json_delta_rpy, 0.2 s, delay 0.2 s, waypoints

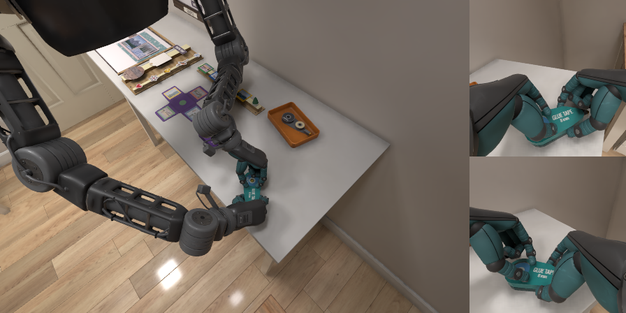R 540 23 20, -45 48 -75, 72 70 1, 25, tips 16 20 124, 15 73 125, 6 46 63, -10 43 56. L 515 47 37, 25 -27 -93, -70 -72 2, 8, tips 15 -30 124, 15 -63 125, 6 -44 74, -10 -40 66. Camera 724 -159 631, -44 33 -83, 66 75 -6

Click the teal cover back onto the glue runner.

{"right": {"position": {"x": -0.1, "y": -0.7, "z": -2.5}, "rotation": {"roll": -0.1, "pitch": 0.0, "yaw": 0.0}, "grip": 0.09, "thumb": {"thumb_x": -1.8, "thumb_y": 18.7, "thumb_z": -4.0}, "index": {"index_x": 2.2, "index_y": -19.3, "index_z": -4.6}, "middle": {"middle_x": 0.0, "middle_y": 0.0, "middle_z": 0.1}, "ring": {"ring_x": 0.0, "ring_y": 0.0, "ring_z": -0.5}}, "left": {"position": {"x": -4.7, "y": -0.1, "z": -12.8}, "rotation": {"roll": 0.0, "pitch": 0.1, "yaw": -0.2}, "grip": 0.09, "thumb": {"thumb_x": -0.4, "thumb_y": 0.7, "thumb_z": -0.2}, "index": {"index_x": -0.7, "index_y": -1.0, "index_z": 0.9}, "middle": {"middle_x": 0.0, "middle_y": 0.1, "middle_z": 0.0}, "ring": {"ring_x": 0.0, "ring_y": 0.0, "ring_z": 0.5}}}
